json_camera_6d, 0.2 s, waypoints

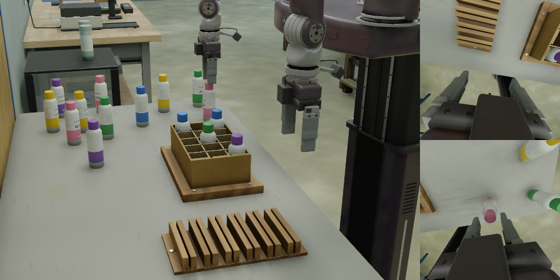R -2 -200 1784, 0 93 37, -25 -36 90, 47. L 185 -7 1170, 0 93 37, -26 -36 90, 94. Base. Camera 625, 0 -93 -37
{"right": {"position": [-0.002, -0.200, 1.784], "rotation": [-0.968, 0.094, -0.234, -0.252, -0.361, 0.898], "gripper": 0.047}, "left": {"position": [0.185, -0.007, 1.170], "rotation": [-0.967, 0.091, -0.239, -0.256, -0.357, 0.898], "gripper": 0.094}, "base": [0.000, 0.000, 0.000]}

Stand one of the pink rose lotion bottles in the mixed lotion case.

{"right": {"position": [-0.002, -0.185, 1.790], "rotation": [-0.968, 0.093, -0.235, -0.252, -0.363, 0.897], "gripper": 0.047}, "left": {"position": [0.185, -0.007, 1.170], "rotation": [-0.967, 0.092, -0.239, -0.256, -0.357, 0.898], "gripper": 0.094}, "base": [0.000, 0.000, 0.000]}
